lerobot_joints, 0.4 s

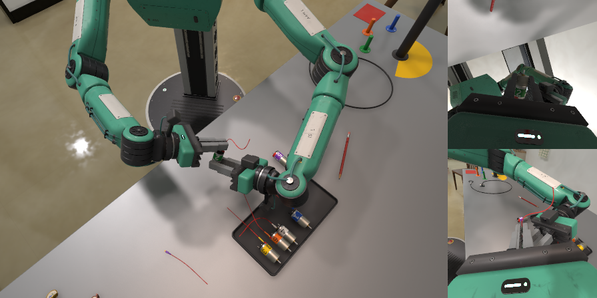R joints 70 -6 -54 53 113 -75 -86, 633 241 153, -37 86 -35, 82 48 30, 4. L joints 78 43 -85 61 -22 91 -127, 660 232 101, -33 -91 -26, 77 -42 47, 24. Torso joints 509. Camera 1028 307 814, -50 -8 -86, -15 99 0
{"right_j1.pos": 70.2, "right_j2.pos": -6.1, "right_j3.pos": -53.7, "right_j4.pos": 52.6, "right_j5.pos": 112.7, "right_j6.pos": -74.6, "right_j7.pos": -86.0, "right_grip.pos": 4, "left_j1.pos": 77.9, "left_j2.pos": 43.2, "left_j3.pos": -84.8, "left_j4.pos": 60.7, "left_j5.pos": -21.7, "left_j6.pos": 90.8, "left_j7.pos": -127.1, "left_grip.pos": 22, "t1.pos": 509.3}

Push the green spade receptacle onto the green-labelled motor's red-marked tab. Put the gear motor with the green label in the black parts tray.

{"right_j1.pos": 70.3, "right_j2.pos": -6.0, "right_j3.pos": -54.4, "right_j4.pos": 51.7, "right_j5.pos": 111.5, "right_j6.pos": -74.6, "right_j7.pos": -86.4, "right_grip.pos": 0, "left_j1.pos": 78.0, "left_j2.pos": 43.4, "left_j3.pos": -84.7, "left_j4.pos": 60.9, "left_j5.pos": -21.4, "left_j6.pos": 91.0, "left_j7.pos": -126.8, "left_grip.pos": 0, "t1.pos": 509.3}
